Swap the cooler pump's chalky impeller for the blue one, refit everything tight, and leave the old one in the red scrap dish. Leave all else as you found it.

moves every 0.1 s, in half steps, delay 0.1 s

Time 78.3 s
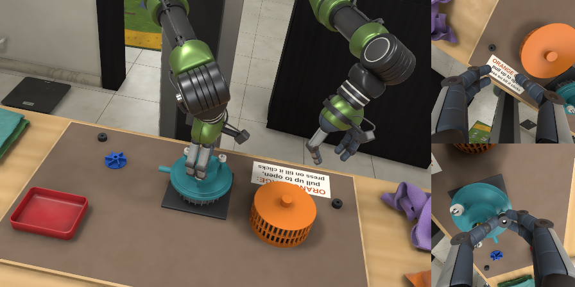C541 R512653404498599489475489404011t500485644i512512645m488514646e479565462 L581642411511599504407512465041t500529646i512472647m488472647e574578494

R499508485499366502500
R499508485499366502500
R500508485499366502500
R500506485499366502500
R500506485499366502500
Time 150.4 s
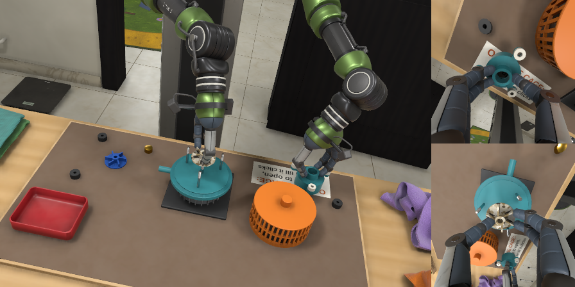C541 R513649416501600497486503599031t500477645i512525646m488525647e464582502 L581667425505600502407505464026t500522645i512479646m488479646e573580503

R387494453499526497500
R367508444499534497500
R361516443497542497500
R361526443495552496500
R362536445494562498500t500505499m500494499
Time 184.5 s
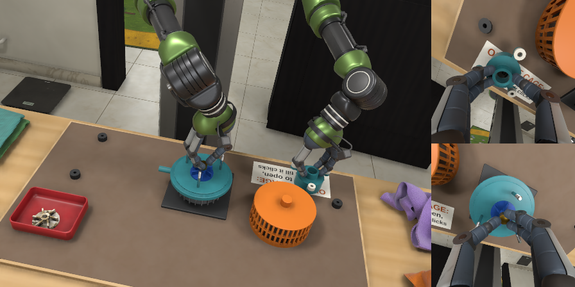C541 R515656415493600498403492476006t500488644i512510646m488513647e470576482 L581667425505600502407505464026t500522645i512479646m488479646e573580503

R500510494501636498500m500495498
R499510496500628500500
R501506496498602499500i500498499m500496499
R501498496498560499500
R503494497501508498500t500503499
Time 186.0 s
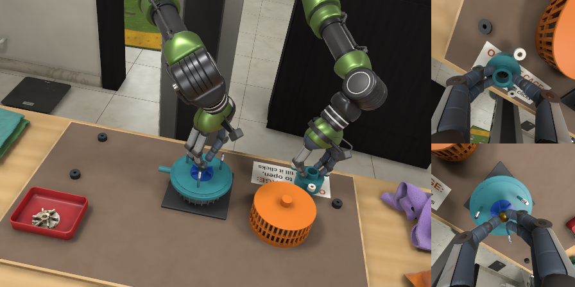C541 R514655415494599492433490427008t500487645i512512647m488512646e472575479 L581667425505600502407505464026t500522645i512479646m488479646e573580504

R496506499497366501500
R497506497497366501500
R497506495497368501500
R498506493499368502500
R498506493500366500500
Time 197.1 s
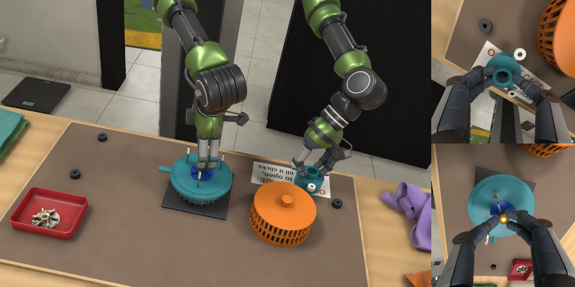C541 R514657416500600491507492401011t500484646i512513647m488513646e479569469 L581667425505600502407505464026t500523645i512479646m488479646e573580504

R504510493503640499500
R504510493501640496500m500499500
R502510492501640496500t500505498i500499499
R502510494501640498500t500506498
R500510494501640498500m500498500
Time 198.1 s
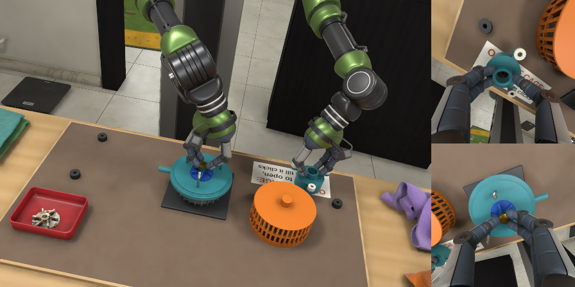C541 R515657415493600504412491547010t500486646i512513646m488514648e468579491 L581667425505600502407505464026t500523645i512479646m488479646e573580503

R501494498498506499500
R501496498500456500500t500504498i500498500m500497499
R500500500500416500500t500498500i500499500m500499499
R501502498500388500500t500496501m500501500
R503504499500374500500i500501500m500502500
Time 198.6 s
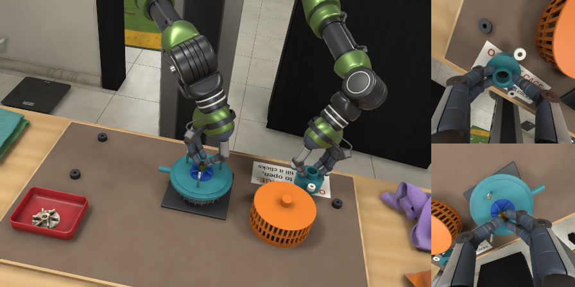C541 R514655415493600504412492548003t500491644i512511646m488510646e467580492 L581667425505600502407505464026t500523645i512479646m488479646e573580504

R503504497500368500500t500497501
R503504499500366500500
R501506498500366500500
R499506497500366500500
R499506497500366500500
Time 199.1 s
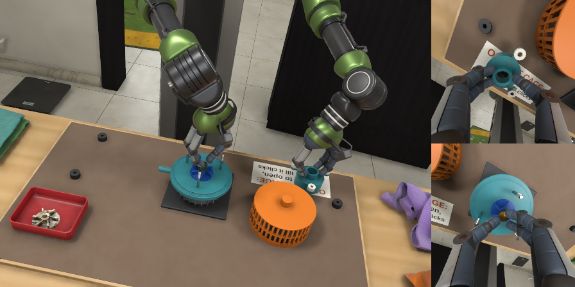C541 R514655416493600495413491451008t500487645i512512647m488512646e471576481 L581667425505600502407505464026t500523645i512479646m488479646e573580504

R499506497500366500500
R499506497499366502500
R497506495499366502500
R497506495501368503500
R498506493501368503500
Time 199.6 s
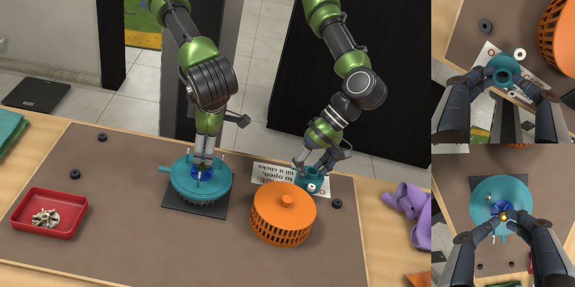C541 R514655416500599490499490401008t500487645i512512647m488512646e477571472 L581667425505600502407505464026t500523645i512479646m488479646e573580504

R500508494502366501500
R498506493502366501500
R498506493501366503500 Lt500491497i500507498m500505499
R498506493499366504500
R501506492499366504500
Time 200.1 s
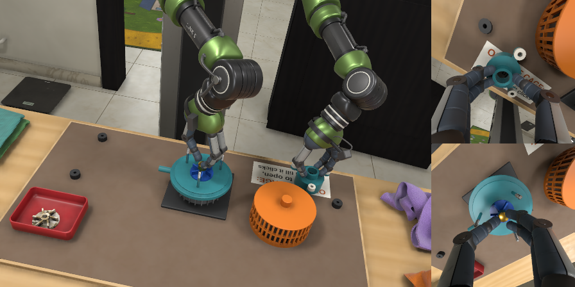C541 R513655415508600495585491449008t500487645i512512647m488512646e481571473 L581667425505600502407505464026t500523645i512479646m488479646e573580504

R501506492499366502500
R500506494499366502500
R502506494499366502500
R502504494499366502500
R502504494497368501500
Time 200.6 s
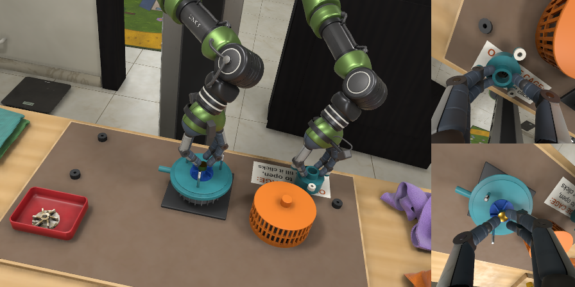C541 R513655415507600504587492548008t500487645i512512647m488512646e477576484 L581667425505600502407505464026t500522645i512479646m488478646e573580504

R502506494497368501500
R503508497498368499500
R503508497498372499500
R502508494498392499500
R501508492496434499500
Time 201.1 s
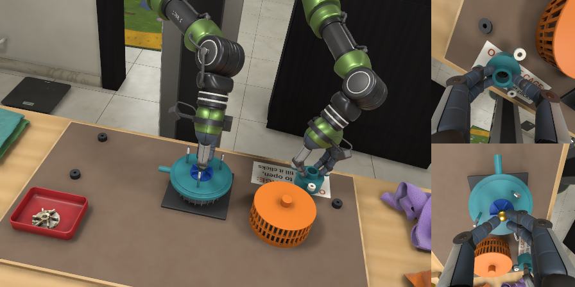C541 R514655415500600508504492600008t500487645i512512647m488512646e470580494 L581667425505600502407505464026t500522645i512479646m488478646e573580504

R500508494498470499500
hold
hold
hold
R501510498
R501516498500502500500
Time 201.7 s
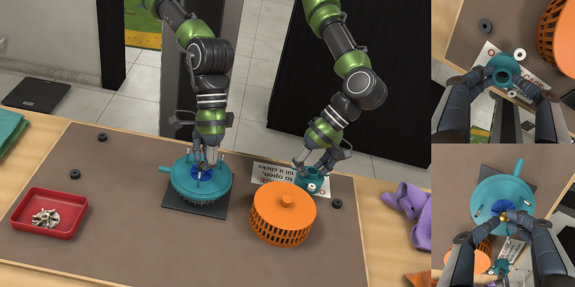C541 R514656414498600507474493596008t500487645i512512647m488512646e468580495 L581667425505600502407505464026t500522645i512479646m488478646e573580503

R499516497500514500500
R499512497502532501500
R496512499502564501500
R496512499502596501500
R496512499500620500500i500501501
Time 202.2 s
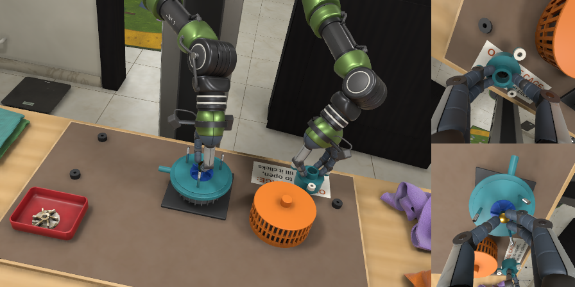C541 R514657414499600507492493599009t500486645i512511646m488512646e469580494 L581667425505600502407505464026t500522645i512479646m488478646e573580503

R496512499500634500500
R496512499500642500500
R497512501499644502500
R497512501501646503500t500502500i500503502
R500512500501646503500
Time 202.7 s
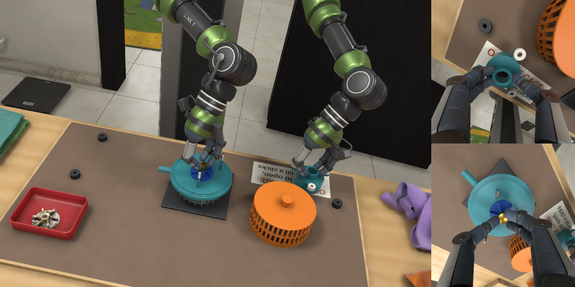C541 R513657415507600504579492560009t500485645i512511646m488512646e476577486 L581667425505600502407505464026t500522645i512479646m488478646e573580503

R500514500504644501500
R502514501502644501500i500504502
R503514499502644501500t500503500
R504514499504644501500i500504502
R505512497504644499500
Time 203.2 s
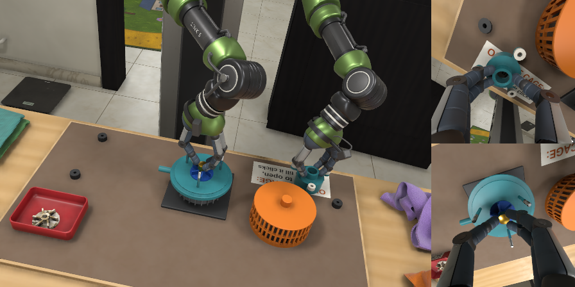C541 R513657415507600495589491455011t500485646i512513647m488513647e483570473 L581667425505600502407505464026t500522645i512479646m488478646e573580503

R506512500503644499500
R507510498503644499500t500505498i500499499
R508508496503644499500t500506498i500498499m500498500
R506506496503644499500i500498499
R504506495501644498500t500506498i500498499m500496499
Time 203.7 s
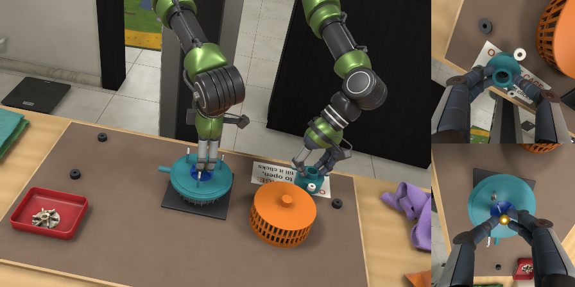C541 R514658416499600492499492400013t500485646i512515648m488515647e479569469 L581667425505600502407505464026t500522645i512479646m488478646e573580504

R504506493501644498500t500506497i500498499m500494498
R502506494501642498500i500497499
R502506494501642498500t500506497m500493498
R500506494501642498500m500492498
R502508492499608497500m500493498
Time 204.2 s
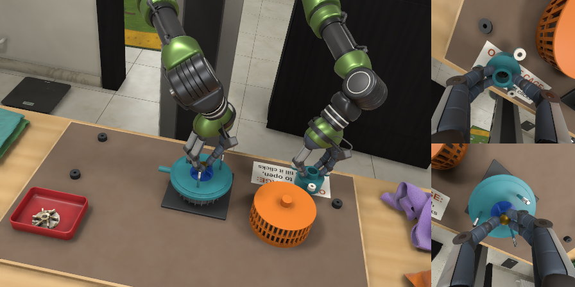C541 R514658416492600497410492456011t500487645i512514647m488515647e471576481 L581667425505600502407505464026t500522645i512479646m488478646e573580504

R502510494500560500500i500497499
Rt500504499i500497499m500494498
Rt500503500
R499512497500500500500t500502500i500497499
hold
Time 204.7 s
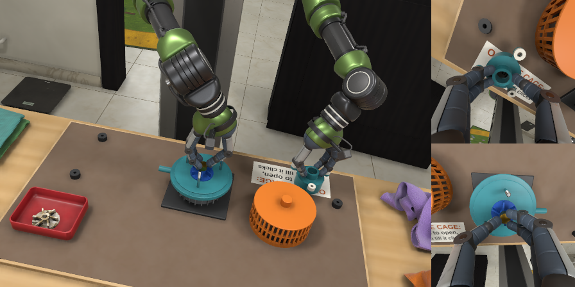C541 R515657415493600501400493504007t500489644i512513647m488513647e469578487 L581667425505600502407505464026t500522645i512479646m488478646e573580503

R499512497t500501500m500494497
Rt500499500i500498499m500495497
R499512497499498502500t500492501i500505499m500503498
Rt500490500i500506499m500504498 Lt500492498m500507498
Rt500490500i500507499m500506499
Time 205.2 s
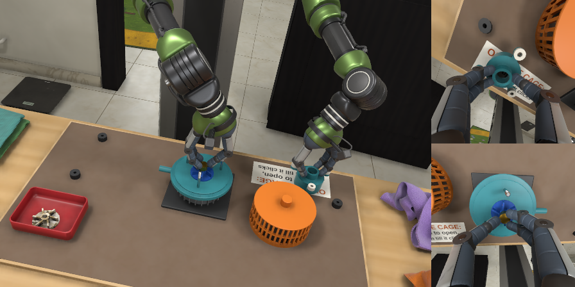C541 R515657415494600500400494504011t500485645i512514646m488513645e468578487 L581667425505600502407505464026t500522645i512479646m488479646e573580503

Rt500495500i500506500m500506500
R499508497t500499501i500503501m500504502
R497510497i500501501
R497512495t500501500
R497512495
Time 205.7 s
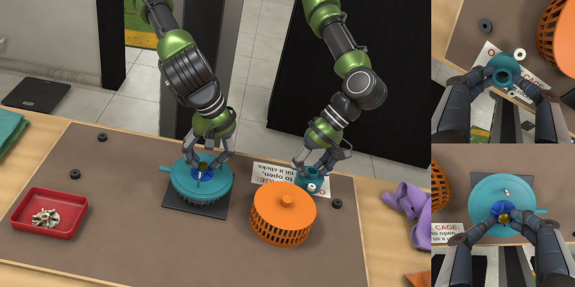C541 R515658415493600500400493504024t500479646i512521646m488519646e468578487 L581667425505600502407505464026t500522645i512479646m488479646e573580504

Ri500499500
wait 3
Rt500501500i500499500m500499500
R501504496t500505500i500496500m500496500
R502504494500502500500
R502506494500504500500t500505500i500496500m500496500
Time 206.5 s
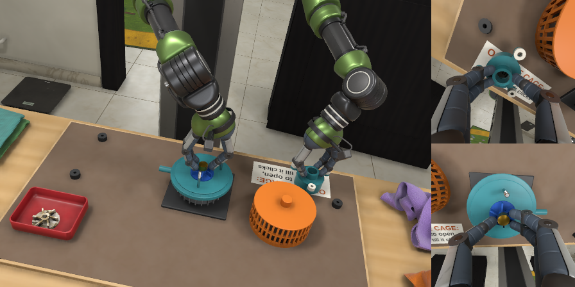C541 R514659415493600500400493503019t500482645i512518646m488517646e468578487 L581667425505600502407505464026t500522645i512479646m488479646e573580504

R499506496500510500500t500499500i500496500m500496500
R499506496502520501500t500499500i500496500m500496500
R499506496502544501500i500496500m500501500
R499506496500568500500t500505499i500498499m500498499
R499506496500584500500t500511496i500495497m500493497
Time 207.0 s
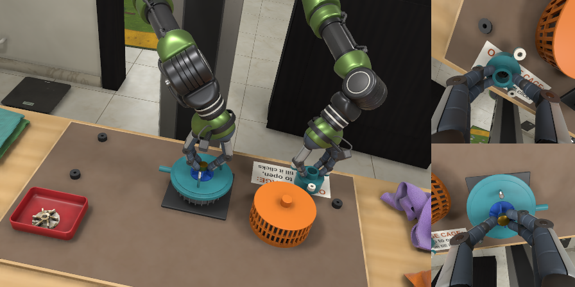C541 R514659415493600502403492522015t500482646i512513647m488515647e468579488 L581667425505600502407505464026t500522645i512479646m488479646e573580504

R499504496500584500500t500516494i500492496m500489496
R501502496498558499500t500516493i500491496m500489496
R501500496498528499500
hold
R499502497500502500500i500490496
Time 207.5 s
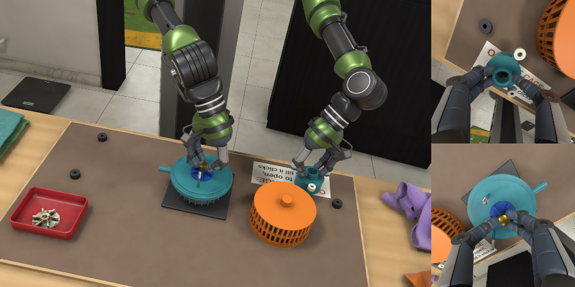C541 R514658415494600504422493562011t500485645i512512645m488513646e467580493 L581667425505600502407505464026t500522645i512479646m488479646e573580504

hold
hold
Rt500511496i500493498m500492497 L501498498
Rt500504499i500498499m500497499 L499490497
Rt500499500i500501500m500501500 L499476497
R499500497t500498500i500502500m500502500 L499462496
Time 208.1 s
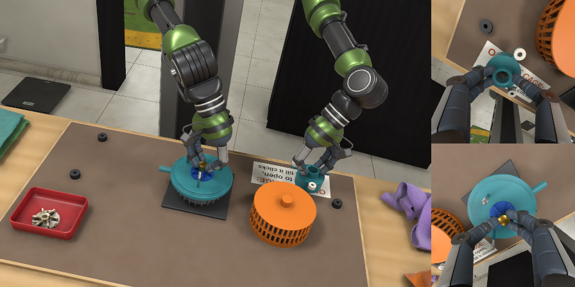C541 R514658415495600504422493563012t500484645i512513646m488514646e467580493 L581665425505600502407505464026t500522645i512479646m488479646e573580504

R501490496t500497500i500503500m500503500 L499446496
R501478496t500497500i500504500m500504500 L497436495
R499462496502500501500t500488500i500513500m500513500 L481436494
R492452498501494503500t500488500i500514500m500514500 L461440490
R467456498503470503500t500490500 L433452487
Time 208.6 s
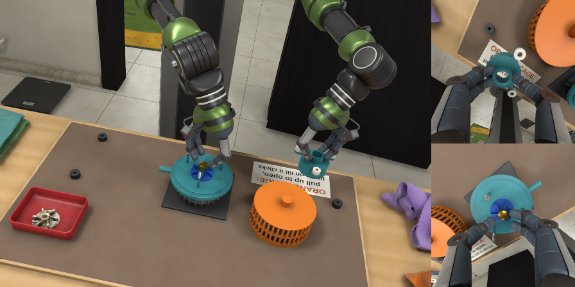C541 R514653415494600505422493563029t500476645i512521646m488522646e467580494 L579652425505600501407505464026t500522645i512479646m488479646e572581508

R437468501504442506500 L411462484
R403484502505412510500 L399470482
R386496503505392512500i500502501 L395472479
R387508504501380515500 L394476478
R398514503499376516500 L393480480
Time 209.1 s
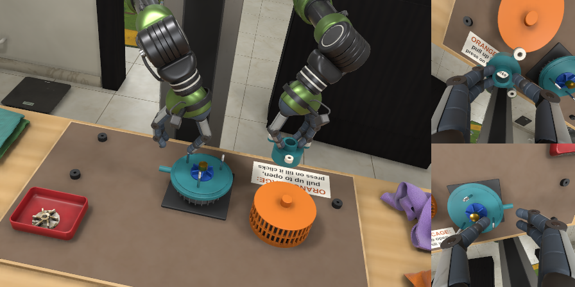C541 R496646416486599501402486511044t500469645i512530646m488530646e463581495 L559642422505600502407506464026t500522645i512479646m488479646e568581509

R415520504496374518500 L393486480
R425524503494376517500 L393492480
R436526504493376515500 L394498478
R442528504492376512500 L393502480
R446530504491376508500 L399504482
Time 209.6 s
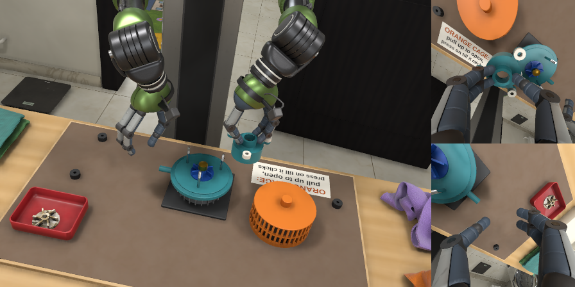C541 R478650417483596479437473427045t500469645i512531647m488530646e461581495 L534639418505600502407506464026t500522645i512479646m488479646e564580504

R449530502492376506500 L407504483
R452530499497376503500 L423504484
R452530499503376503500 L439506487
R453530497508376502500 L459506489
R454530498509376505500 L475504492
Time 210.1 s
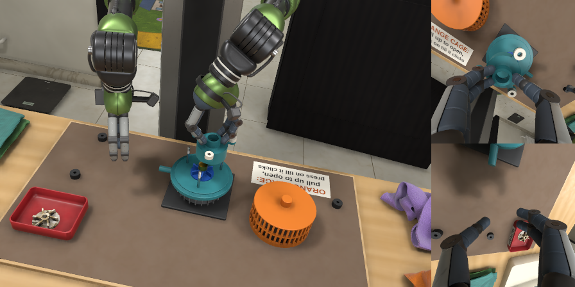C541 R466656417508595470525469408045t500469645i512531647m488530646e459581498 L516639415505600502407506464026t500522645i512479646m488479646e559578498

R454530498510376509500 L487504494
R454530498510376514500
R454530498508376515500
R456530499507376517500
R456530500503376516500
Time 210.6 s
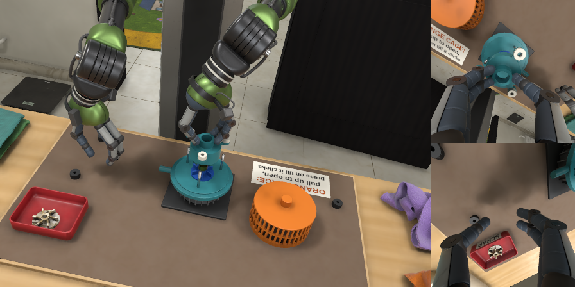C541 R456661418520598492592479467045t500469645i512531647m488530646e458581495 L513639415505600502407505464026t500522645i512479646m488479646e557578496

R456530500500376515500
R456530499496376511500
R456530499495380509500
R461530498494390506500
R465530499494404504500
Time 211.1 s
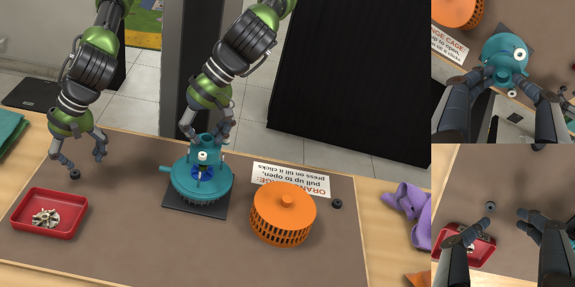C541 R445667419510599508581487557045t500469645i512531647m488530646e457582500 L514639415505600502407505464026t500522645i512479646m488479646e557578496

R476528496495434503500 L499504496
R486526498497462501500
R494520498500482500500
R499514497500492500500
hold
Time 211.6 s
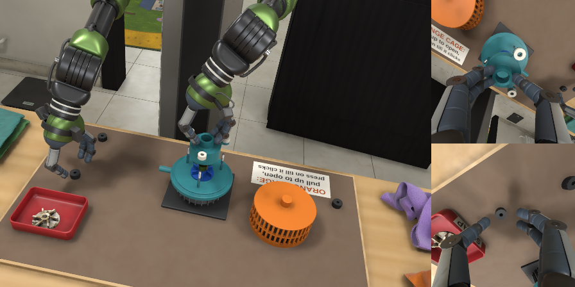C541 R440672419506599509552489585045t500469645i512531647m488530646e456582503 L513639415505600502407505464026t500522645i512479646m488479646e557578496

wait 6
R503506497
hold
hold
hold
R500522494t500504500i500495500m500496500 L501512496
R499536491t500512500i500487500m500488500 L501520496
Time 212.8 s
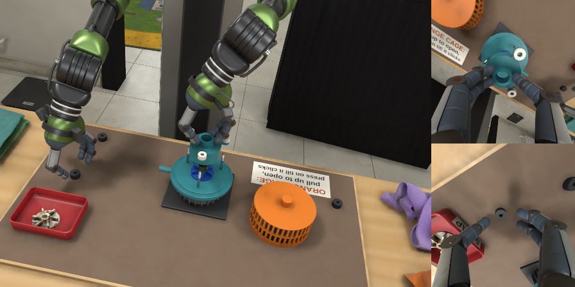C541 R441672419506599509552489585045t500469645i512531647m488530646e456582503 L513639415505600502407505464026t500522645i512479646m488479646e557578496

R498538493t500512500 L501532496
R500528494t500512500i500487500m500488500 L501542496
R501518496t500508500m500492500 L501544496
Rt500504499i500496499m500497499 L501540498
Rt500507497i500494497m500495498 L501534498
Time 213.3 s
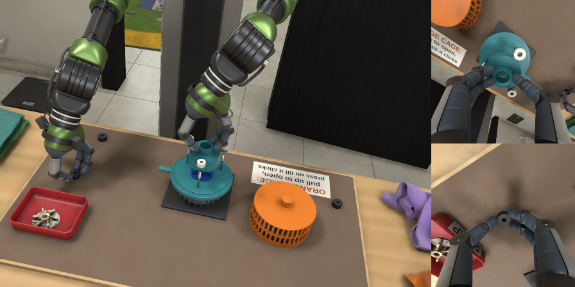C541 R440677418506599509552490585017t500483645i512516647m488517647e456582500 L513645415505600502407505464026t500522645i512479646m488479646e557578496

Rt500510496i500492497m500494498 L501532496
Rt500509497 L501530496
L501530496
L499526496
L499522496
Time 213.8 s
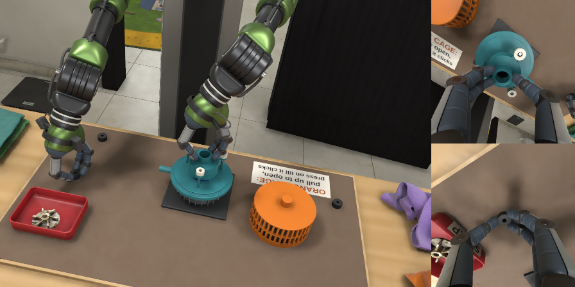C541 R440677418506599509552490585013t500485644i512515646m488514646e456582500 L514651415505600502407505464026t500522645i512479646m488479646e557577495

L499516496
hold
hold
hold
R502496501 Lt500496499i500504499m500503499
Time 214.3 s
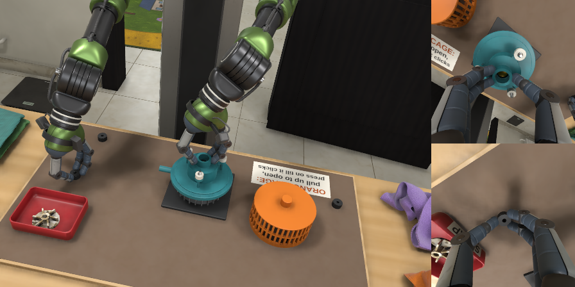C541 R440677418506599509552490585013t500485644i512515646m488514646e456582500 L513654415505600502407505464026t500522645i512479646m488479646e556577494

R503482499 Lt500499500i500501500m500501500
R506460496500498500500 L501506496t500502500i500498500m500498500
R514444494500496500500 L501504496t500503500i500497500m500497500
R548436488500488500500 L501492496t500504500i500496500m500496500
R582434480502482501500 L506478496t500508500i500492500m500492500
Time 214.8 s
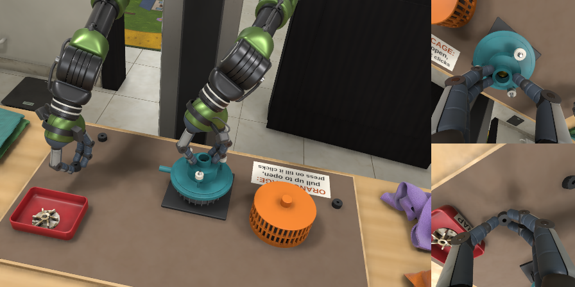C541 R442669418506599508550490586013t500485645i512515647m488514646e456582503 L513654415505600502407505464031t500525645i512476647m488476646e556577494

R609432474502474501500 L525468495502498501500t500508500i500491500m500491500
R621430470500472500500 L553464492502494501500t500507500
R627430470500470500500 L595476491500490500500
R627432470500470500500 L629492491500488500500
R631438471501472498500 L648508491501482498500
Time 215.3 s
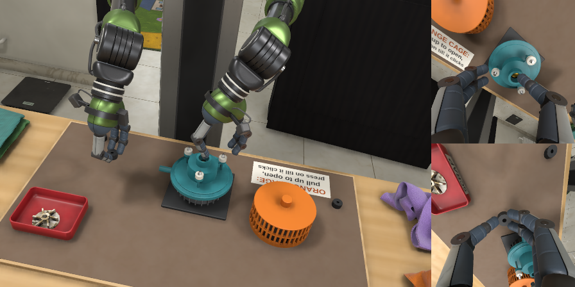C541 R467653412503600509532490594013t500485645i512515647m488514646e458582504 L525646414504600502408505461049t500534645i512467647m488467646e560578497

R634448470501474498500t500507498m500494498 L654518491503478497500
R639464467501480498500 L653528488503472497500
R639482467503484499500 L653536488501468496500
R631494471503488499500 L651542488501464496500
R614500474501490498500 L650548490501462496500
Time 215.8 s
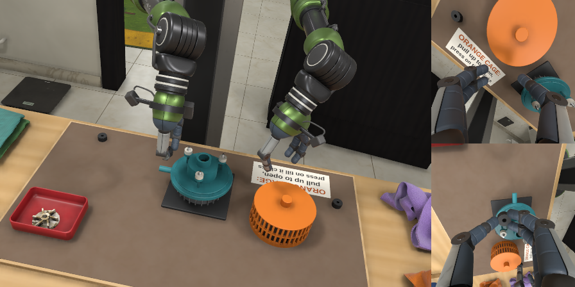C541 R497643406501599510515490598013t500485645i512515647m488514646e465580494 L559650413505600504418506443050t500534645i512467647m488467646e568580501

R582502480501492498500 L644560490503460497500
R553504486 L638572490504462495500
R528504490 L619580490502464494500
R513504494498498499500 L598580490501470496500
L564568491501478498500
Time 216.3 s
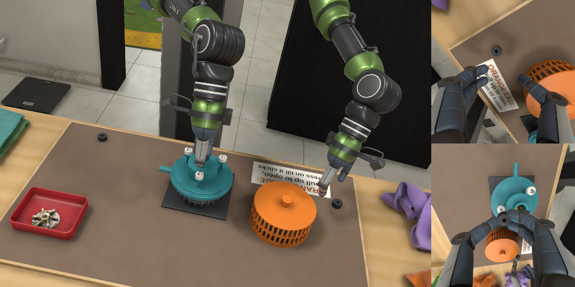C541 R512642403501599511511489599013t500485645i512515647m488514646e472577486 L590664411505600508438509422050t500534645i512467647m488467646e575577495

L536552493501488498500
R499506496 L514534494
L504522495
hold
hold
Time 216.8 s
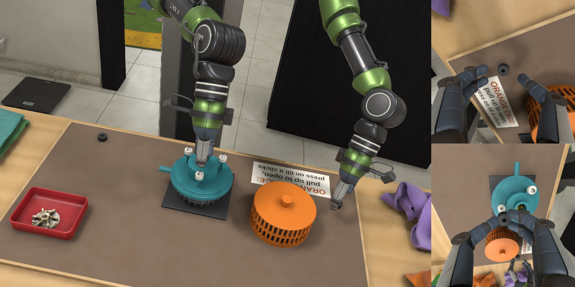C541 R512642403501600510510490599013t500485645i512515647m488514646e472577486 L597672411505599509444510417050t500534645i512467647m488467646e580575488

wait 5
R499504496
hold
hold
R499522496
R499538496
R499546496
R499542496
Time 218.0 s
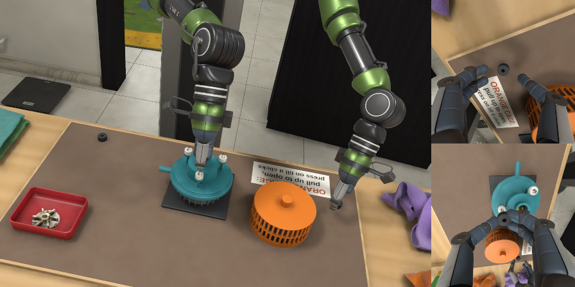C541 R512645403501599510510490599013t500485645i512515647m488514646e472577485 L597672411505599509444510418050t500534645i512467647m488467646e579575488

R499534496
R499528496
R499522496
R499516496500506500500
R499512497502534501500
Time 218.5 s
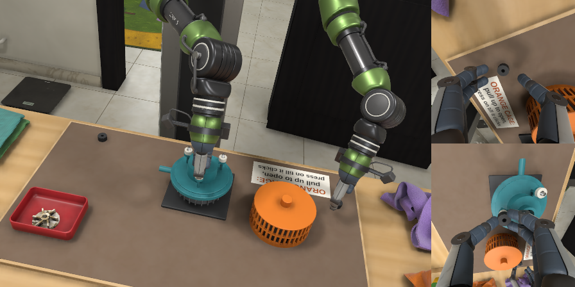C541 R512651403501600510510490599012t500485645i512515647m488514646e473577484 L597672411505599509444510418050t500534645i512467647m488467646e579575488

R497508497502568501500
R496508499500600500500
R496508499500620500500
R496510499500630500500
R498510499502632501500i500495498m500493497
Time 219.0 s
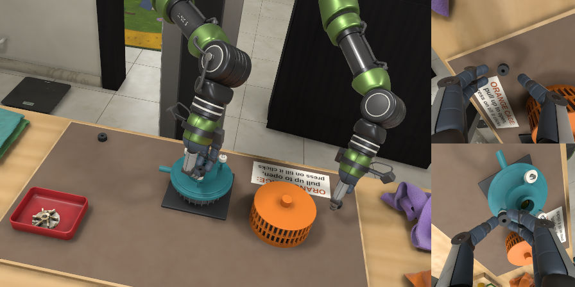C541 R512651403507599508560489580012t500485645i512514646m488514646e476575480 L597672411505599509444510418050t500534645i512467647m488467646e579574488

R498510499502632501500
R501510498502632501500
R501510498502632501500
R503510497502634501500
R503512497503634499500
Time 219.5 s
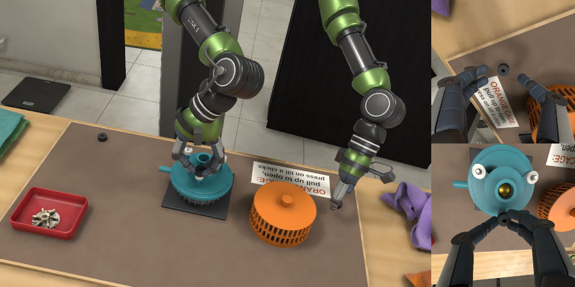C541 R511652404511599498599489490012t500485645i512515646m488514645e482568469 L597672411505599509444510418050t500534645i512467647m488467646e579575488

R504512495503634499500
R506512494503632499500
R506512494503632499500
R506512494501634496500
R504510493501634496500
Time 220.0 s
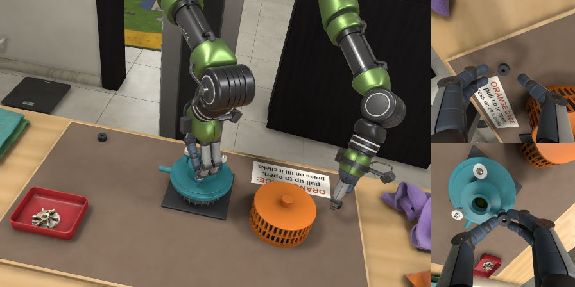C541 R512652404503599489542489410012t500485645i512515646m488514645e483563461 L597672411505599509444510418050t500534645i512467647m488467646e579575488

R504510493501634496500
R504510493501634496500
R505510491501634498500
R503508490499634497500
R502508492499634497500 L500506494
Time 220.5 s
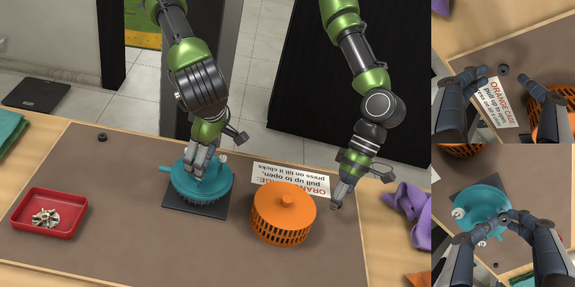C541 R512652404493599491444489418012t500485645i512515646m488513645e476568466 L597672411505599509444510418050t500534645i512467647m488467646e580575488

R502508492499634496500
R501508492499634496500
R499508491499634497500
R499508491498636499500
R499508491496628499500
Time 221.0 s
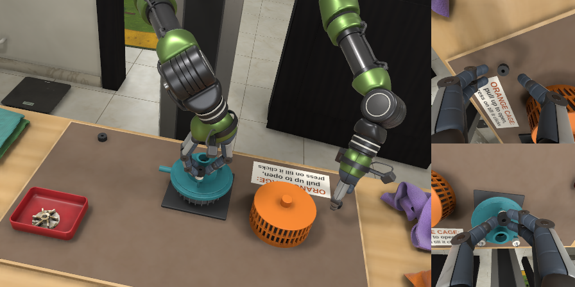C541 R513652404489599502401489506012t500484645i512514646m488513645e471575477 L597672411505599509444510418050t500534645i512467647m488467646e580575488

R501508492497588497500
R500508494497544497500
hold
hold
hold
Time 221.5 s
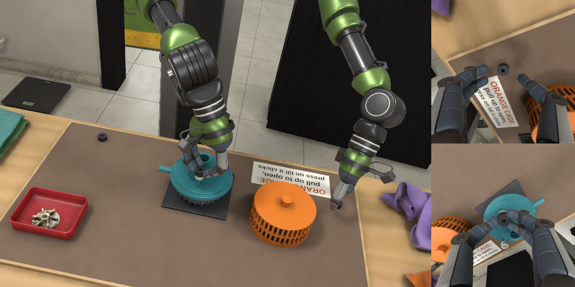C541 R512652403492599507422490561012t500484645i512514646m488513645e470577483 L596672411505599509444510418050t500534645i512467647m488467646e579575488

Rt500506498i500497499m500496498
R499506496500496500500t500502500i500499500m500499500
R499504496500480500500t500499500i500501500m500501500
R499500496500460500500t500498500i500502500m500502500
R499496497499424502500t500497500i500503500m500503500
R501492498498392499500t500496500i500504500m500504500
